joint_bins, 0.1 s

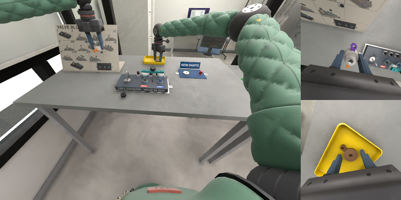R joints 111 27 -121 68 -65 79 -88, 984 -224 878, 0 0 -100, -86 -51 0, 56. L joints 113 40 -94 95 -72 98 -138, 795 170 1053, 0 0 -100, -25 -97 0, 41. Torso joints 464. Camera 146 -14 1227, 71 -13 -69, -17 -99 0

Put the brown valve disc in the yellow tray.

131 128 126 129 130 129 128 130 128 128 128 128 128 128 128 77 128
